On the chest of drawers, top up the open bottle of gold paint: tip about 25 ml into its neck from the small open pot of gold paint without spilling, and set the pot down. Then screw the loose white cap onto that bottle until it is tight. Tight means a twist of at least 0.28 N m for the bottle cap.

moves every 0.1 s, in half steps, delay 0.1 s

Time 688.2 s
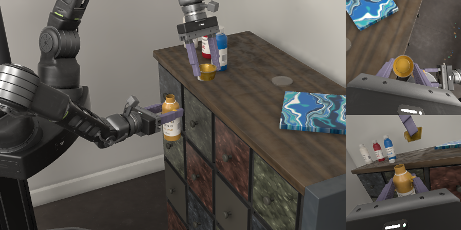C529 R497702615572513568569500427050e411633521 L524673617518593468413500450057e439599681

L556502577500490500500
L556502575499490498500
L556502575499490498500
L556502575502490499500e531518497
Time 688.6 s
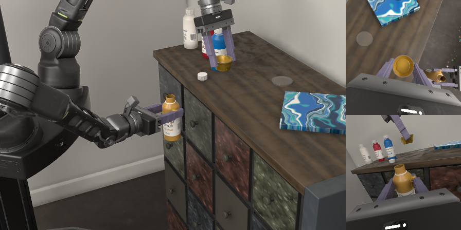C529 R497702615572513568569500427050e411633521 L537674634520593469417500444057e444602683

L557502575502490499500e535522496
L557500573499492498500e539528501
L556502577499490498500
L556502575500490500500
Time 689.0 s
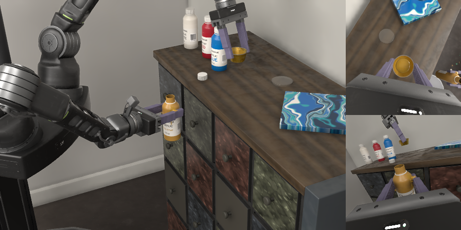C529 R497702615572513568569500427050e411633521 L550675651522593471421500438057e451607683

L553502574500492500500
L542508574
L526514571501502497500
L504522569501508497500
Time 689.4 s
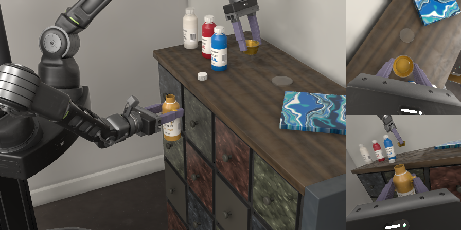C529 R497702615572513568569500427050e411633521 L562676667523593472425499434057e461617685

L486530561500514500500
L476536551500518500500
L472542540500518500500
L476540526499512498500
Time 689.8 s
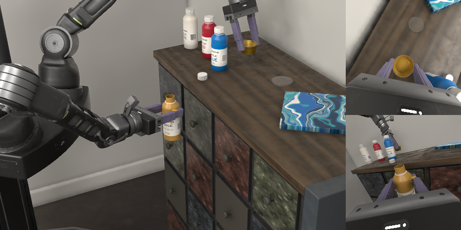C529 R497702615572513568569500427050e411633521 L560683681521593470419500442057e462619691

L483534513500508500500
L489524506
L496516501
L497510499
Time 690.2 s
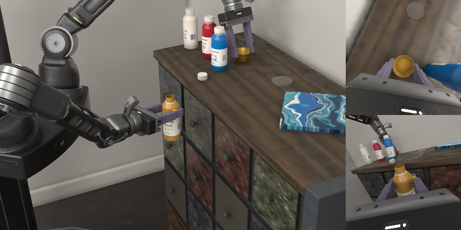C529 R497702615572513568569500427050e411633521 L557691685519593469415500448057e461619694

L497504499500500500520
hold
hold
hold
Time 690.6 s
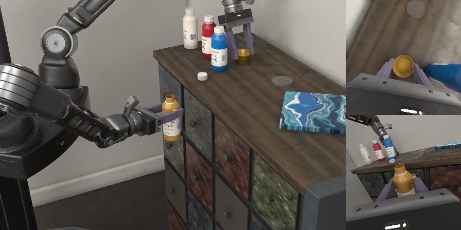C529 R497702615572513568569500427050e411633521 L557692685519593469415500448057e461619694

hold
hold
hold
hold
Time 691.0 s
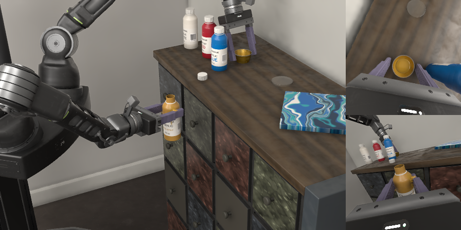C529 R497702615572513568569500427050e411633521 L557693685519593469415499448077e461619694

hold
hold
hold
hold
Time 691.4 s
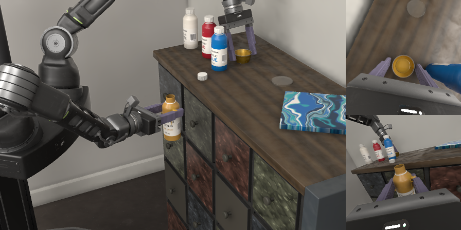C529 R497702615572513568569500427050e411633521 L557693685519593469415499448077e461619694

L495498498
hold
hold
hold
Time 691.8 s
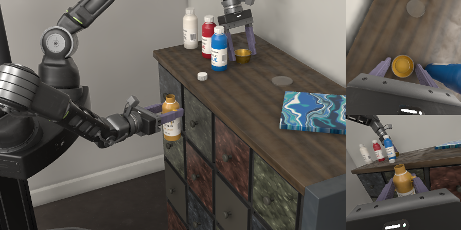C529 R497702615572513568569500427050e411633521 L557693685519593469415500448077e461619694

L498492501
L497482503
L493468505
L495456504502498499497
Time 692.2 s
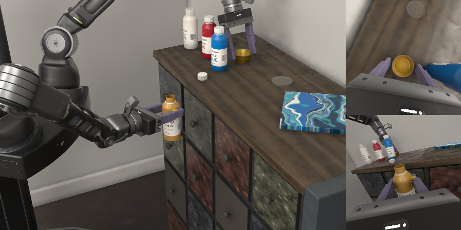C529 R497702615572513568569500427050e411633521 L557691685519593469415499448077e460619694

L504454494502490499500
L515460477503482501500
L527474458507472502500
L534486441509462501500
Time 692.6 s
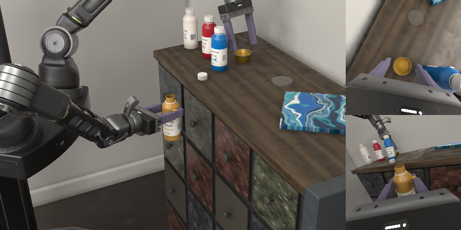C529 R497701615572513568569500427050e411633521 L558682683521594471419500442077e460618692

L521494430508454504497
L500500425507450506500
L474504422507448508497
L452504422507448508500
